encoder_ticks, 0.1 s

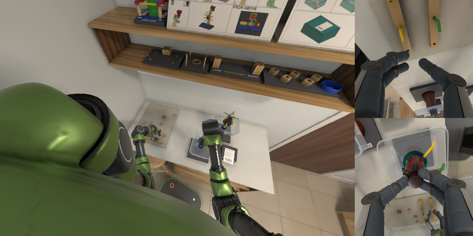R joints -36 8 108 -21 -82 -150, 483 28 294, 0 0 -100, -100 -5 0, 15, tips 0 -16 144, 12 15 146, -12 16 146. L joints 47 -13 95 50 -65 116, 382 376 105, 14 -22 -96, 98 -9 17, 16, tips 0 17 145, 12 -16 146, -12 -16 146. Torso joints 786. Base. Camera 94 35 1019, 48 26 -83, 48 -88 0
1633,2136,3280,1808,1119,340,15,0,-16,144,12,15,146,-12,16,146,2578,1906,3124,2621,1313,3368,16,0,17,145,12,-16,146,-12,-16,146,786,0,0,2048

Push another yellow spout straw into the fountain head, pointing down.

1633,2135,3280,1807,1122,339,0,0,5,134,12,0,140,-12,-2,138,2640,1927,3067,2597,1367,3470,16,0,17,145,12,-16,146,-12,-16,146,786,0,0,2048
